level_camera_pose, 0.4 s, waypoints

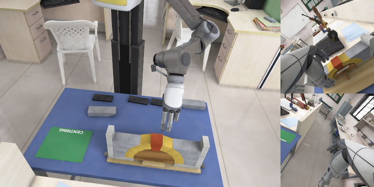R -647 304 985, 0 100 0, -39 0 -92, 104, tips 9 -10 133, 25 112 135, 7 113 135, -11 113 131. L 122 581 516, 0 100 -1, 12 1 99, 69, tips 12 -8 134, 26 -93 136, 7 -94 136, -11 -43 71. Base. Camera 799, 3 66 75, 100 -4 0
R338576496500600500461500408104t500500500i500500500m500500500r500500500 L531645379500600499512501599069t500500500i500500500m500500500r500500500 B500500500

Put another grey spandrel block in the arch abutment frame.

L551652408500600500512500599068
